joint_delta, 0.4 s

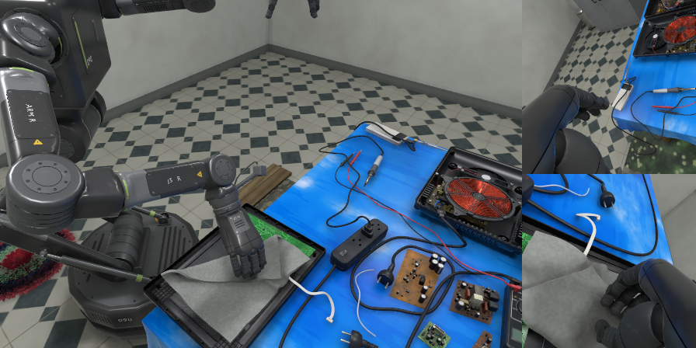R joints 45 64 -67 100 28 -81 108, 449 -449 35, 1 -2 -100, 45 -89 2, 15, tips 16 37 122, 21 68 124, 4 65 124, -12 65 122, -27 67 110. L joints 95 1 -49 66 40 -105 45, 600 -3 447, -1 0 -100, -100 0 1, 96, tips 15 12 123, 21 -106 124, 4 -106 125, -13 -107 122, -28 -104 102. Torso joints 265. Camera 428 -914 667, 8 77 -63, 99 -10 0

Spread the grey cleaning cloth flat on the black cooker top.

R520518512511522510443512t499489503i500501501m500503501r500503500l500503500
